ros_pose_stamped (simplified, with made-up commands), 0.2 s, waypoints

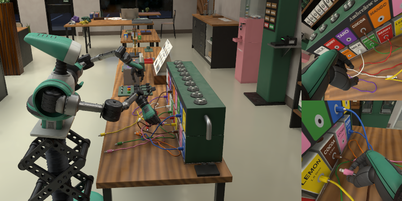R 595 30 85, 61 6 -79, 0 -100 -7, 3, tips 13 35 125, 15 60 126, 7 45 62, -10 43 55, -22 42 51. L 471 331 263, 0 0 -100, -98 -18 0, 13, tips 15 -27 124, 15 -67 126, 6 -44 74, -10 -40 66, -21 -39 60. Base. Camera 452 -1653 875, 5 93 -36, 100 -6 -2
right_pose: {position: {x: 0.5950, y: 0.0299, z: 0.0849}, orientation: {x: -0.945, y: 0.010, z: -0.325, w: 0.034}}
right_gripper: {position: 0.0032}
right_thumb: {thumb_x: 0.0130, thumb_y: 0.0347, thumb_z: 0.1249}
right_index: {index_x: 0.0154, index_y: 0.0602, index_z: 0.1261}
right_middle: {middle_x: 0.0066, middle_y: 0.0455, middle_z: 0.0623}
right_ring: {ring_x: -0.0098, ring_y: 0.0429, ring_z: 0.0554}
right_little: {little_x: -0.0220, little_y: 0.0423, little_z: 0.0505}
left_pose: {position: {x: 0.4711, y: 0.3305, z: 0.2625}, orientation: {x: -0.768, y: 0.640, z: -0.001, w: 0.000}}
left_gripper: {position: 0.0131}
left_thumb: {thumb_x: 0.0152, thumb_y: -0.0271, thumb_z: 0.1243}
left_index: {index_x: 0.0155, index_y: -0.0670, index_z: 0.1257}
left_middle: {middle_x: 0.0063, middle_y: -0.0436, middle_z: 0.0741}
left_ring: {ring_x: -0.0099, ring_y: -0.0405, ring_z: 0.0661}
left_little: {little_x: -0.0214, little_y: -0.0392, little_z: 0.0598}
base: {forward: 0.0000, left: 0.0000, turn_left: 0.000}

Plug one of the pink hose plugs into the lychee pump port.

right_pose: {position: {x: 0.5917, y: 0.0252, z: 0.0364}, orientation: {x: -0.946, y: 0.007, z: -0.324, w: 0.024}}
right_gripper: {position: 0.0000}
right_thumb: {thumb_x: 0.0170, thumb_y: 0.0537, thumb_z: 0.1189}
right_index: {index_x: 0.0184, index_y: 0.0412, index_z: 0.1191}
right_middle: {middle_x: 0.0066, middle_y: 0.0454, middle_z: 0.0619}
right_ring: {ring_x: -0.0100, ring_y: 0.0426, ring_z: 0.0560}
right_little: {little_x: -0.0213, little_y: 0.0415, little_z: 0.0513}
left_pose: {position: {x: 0.4711, y: 0.3306, z: 0.2626}, orientation: {x: -0.768, y: 0.641, z: -0.001, w: 0.000}}
left_gripper: {position: 0.0134}
left_thumb: {thumb_x: 0.0154, thumb_y: -0.0266, thumb_z: 0.1242}
left_index: {index_x: 0.0153, index_y: -0.0671, index_z: 0.1254}
left_middle: {middle_x: 0.0063, middle_y: -0.0437, middle_z: 0.0741}
left_ring: {ring_x: -0.0100, ring_y: -0.0408, ring_z: 0.0660}
left_little: {little_x: -0.0212, little_y: -0.0394, little_z: 0.0597}
base: {forward: 0.0000, left: -0.0001, turn_left: 0.000}
